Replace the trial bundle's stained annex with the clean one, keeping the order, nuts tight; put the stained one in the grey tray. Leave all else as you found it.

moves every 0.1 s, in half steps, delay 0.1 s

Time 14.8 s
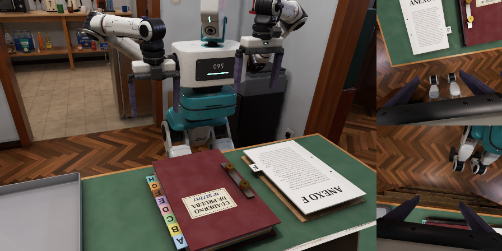C529 R473604454500600500595500531128e418543504 L558587467500600500405500469128e601534527

hold
R500496500 L500496500
R500484500e500484500 L500484500e500484500
R500470500e500468500 L500470500e500468500
R500458500e500460500 L500458500e500460500
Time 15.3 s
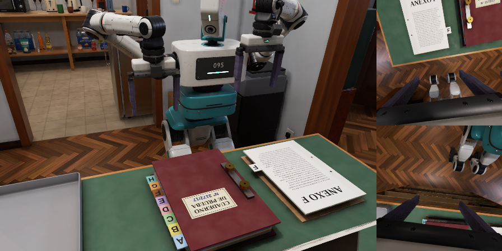C529 R473602454500600500595500531128e418542504 L558584467500600500405500469128e600533527

R500450500e503456501 L500450500e497458499
R500450500e503456501 L500450500e497458499
R500458500e500458500 L500458500e498460501
R500462500e500460500 L500464500e500460500
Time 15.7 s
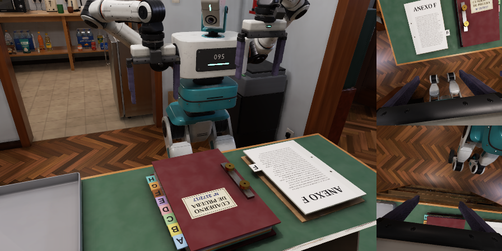C529 R474591454500600500595500531128e419532505 L558573467500600500405500469128e600524527

R500460500e500460500 L500462500e500460500
R500462500e500462500 L500462500e500460500
R500462500e500462500 L500460500e500460500
R500462500e500460500 L500460500e500460500
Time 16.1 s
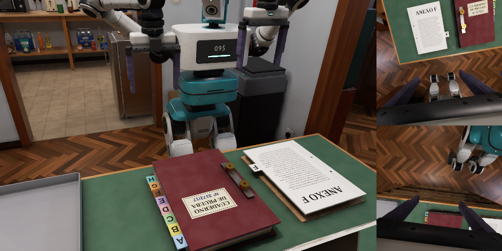C529 R474581454500600500595500531128e419521505 L558564467500600500405500469128e600513527

R500462500e500460500 L500462500e502460499
R500470500e497464499 L500472500e504462500
R500486500e497478499 L500486500e504474500
Le502492499
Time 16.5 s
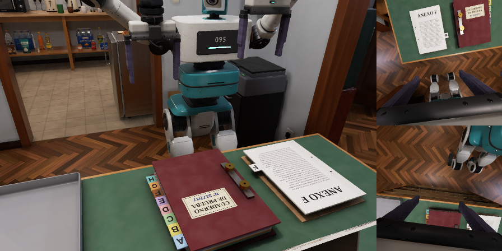C529 R474575454500600500595500531128e418514504 L558557467500600500405500469128e600505527

hold
R500498500 L500498500
hold
hold
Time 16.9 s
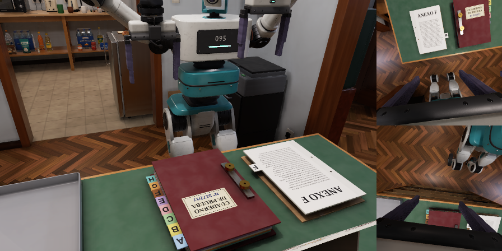C529 R473575454500600500595500531128e418514504 L558557467500600500405500469128e601505527

B500500497
B500500488
B500500476
B500500464
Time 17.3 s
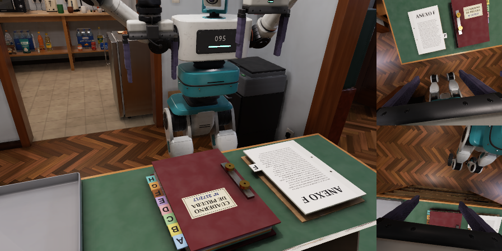C529 R469575456500600500596500527128e416514508 L554557466500600500404500472128e599505524

R498500501 L497500499 B500500454
R498500501 B500500445
R496500502 L498500501 B500500437
B500500431
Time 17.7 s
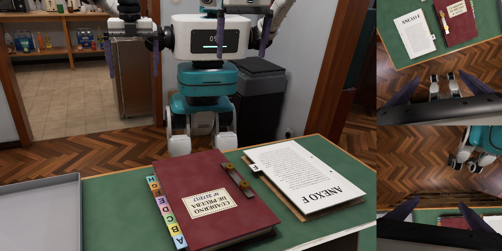C529 R454575464500600500599500513128e409514521 L539558462500600500401500486128e593505516

L498498501 B500500427
B500500425
B500500424
B500500426
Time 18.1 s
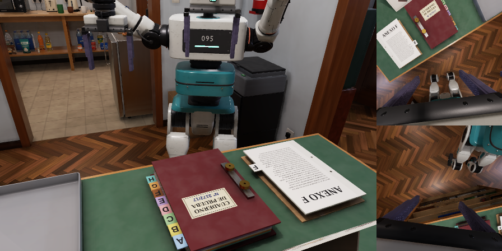C529 R431575482500600500600500491128e401514547 L513557462500600500400500509128e578505501

L500500500 B500500429
B500500435
B500500442
B500500450
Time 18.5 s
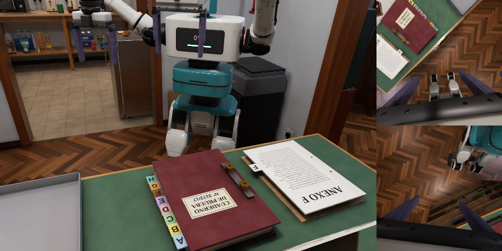C529 R413575506500600500595500468128e399514580 L488557467500600500405500531128e558505489

B500500459
R501500497 L502500499 B500500470
B500500482
R503500497 L504500498 B501500494
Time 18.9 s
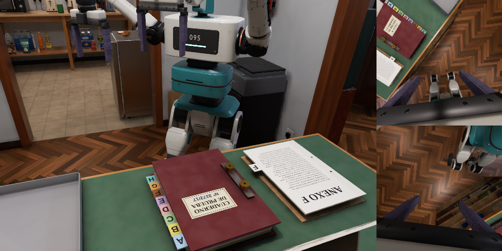C529 R407575516500600500591500459128e400514590 L479557470500600500408500540128e551505486

B508500500
B520500501
B533500500
R496502495 B545500500
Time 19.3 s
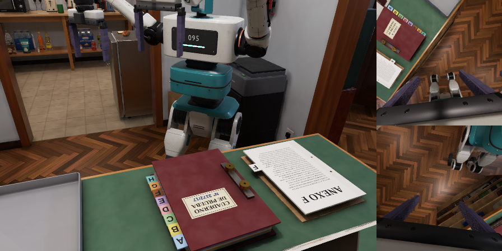C529 R404575510500600500591500459128e397514584 L476557463500600500409500540128e547505478

L498502496 B554500500
B559500501
B561500501
B560500500
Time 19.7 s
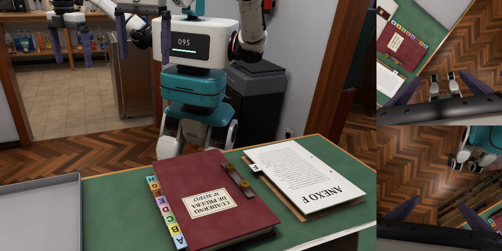C529 R395575489500600500591500459128e389514567 L467557443500600500408500540128e540505462

B556500500
B549500500
B540500501
B528500501
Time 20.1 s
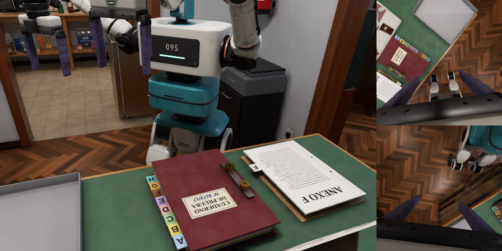C529 R384575465500600500591500459128e378514540 L456558419500600500408500540128e528505435

B515500500
B504500501
B500500508
B499500518
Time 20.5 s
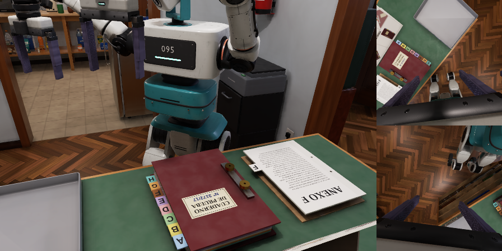C529 R383575461500600500592500460128e376514535 L456557415500600500408500539128e527505432

B500500528
B501500537
R502500499 L502500499 B501500545
B500500552
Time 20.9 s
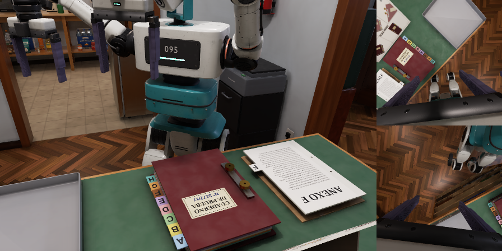C529 R389575451500600500595500468128e375514526 L465557412500600500405500531128e533505434

L502500499 B500500560
R502500499 B500500566
L502500499 B500500571
B500500574
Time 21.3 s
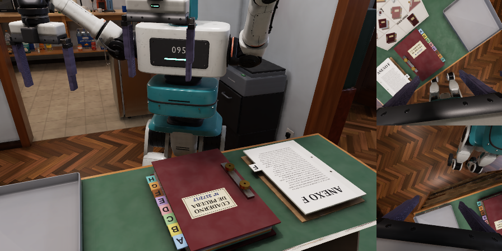C529 R406575428500600500599500490128e376514497 L489557407500600500400500509128e552505445

B500500577
B500500579
B500500579
B500500577
